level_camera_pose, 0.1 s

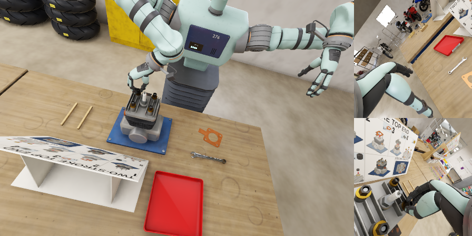R -56 439 432, 0 100 1, -98 1 -18, 6, tips 12 29 104, 21 49 105, 5 46 105. L 501 268 409, 0 100 0, 15 0 99, 81, tips 13 10 103, 18 -89 104, 3 -90 105. Base. Camera 665, 17 79 59, 98 -20 0
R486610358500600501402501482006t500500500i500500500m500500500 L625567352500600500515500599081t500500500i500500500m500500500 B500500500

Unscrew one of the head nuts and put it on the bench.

R486610357500600500421499438000t501508498i498493497m500495498
